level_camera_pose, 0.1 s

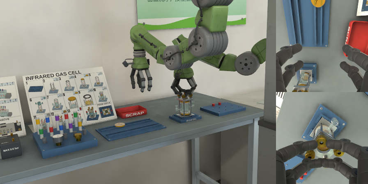R 215 339 1433, 6 99 12, -88 0 47, 12, tips 17 -14 131, 18 14 131, -18 5 129, -18 -5 129. L 0 288 1419, 0 100 0, -45 -1 89, 74, tips 19 45 146, 18 -45 147, -18 -45 146, -18 45 146. Base. Camera 467, -1 21 98, 100 5 0
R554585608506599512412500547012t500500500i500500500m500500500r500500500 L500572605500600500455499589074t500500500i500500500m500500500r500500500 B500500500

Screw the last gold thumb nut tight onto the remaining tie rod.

R554585608508599511419500559000t501519486i500471478m500477481r500523481 L500572605500600500455500589074r500501500
